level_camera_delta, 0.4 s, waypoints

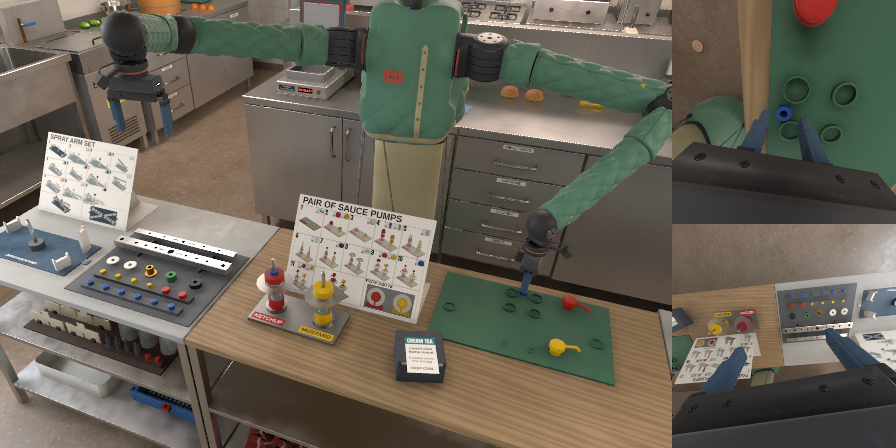R -437 459 1094, 0 100 0, -97 0 24, 110. L 576 994 1186, -1 100 0, -48 0 -88, 40. Base. Camera 1044, 0 55 84, 100 0 0

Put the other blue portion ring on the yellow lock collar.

R500500500 L501526500 B500500500
